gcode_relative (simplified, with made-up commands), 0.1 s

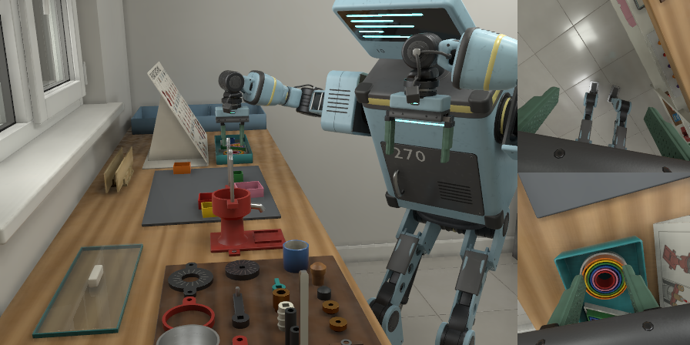R 140 -676 920, 0 -1 -100, 71 -70 1, 48. L 421 99 1051, 0 0 -100, 0 -100 0, 110. Base. Camera 1476 542 1328, -74 -61 -28, -63 77 -2

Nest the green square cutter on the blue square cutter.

T1 G91 G1 X16.2 Y15.6 Z-0.3
